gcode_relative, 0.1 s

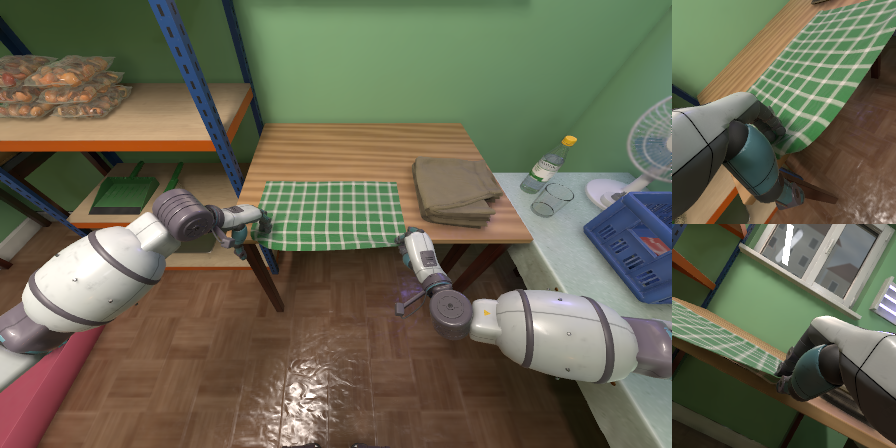R 611 -194 793, 69 10 -71, 71 3 70, 0, tips 20 52 153, 30 63 155, 5 61 154. L 619 245 791, -2 2 -100, -90 43 3, 88, tips 21 -4 153, 30 -112 154, 6 -112 154. Base. Head 0 52. Camera 211 0 1386, 62 0 -78, 0 -100 0

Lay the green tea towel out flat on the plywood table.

T1 G91 G1 X-2.0 Y0.0 Z-1.0
T2 G91 G1 X-3.0 Y0.0 Z0.0 A0.0 B0.0 C0.0 S86.7
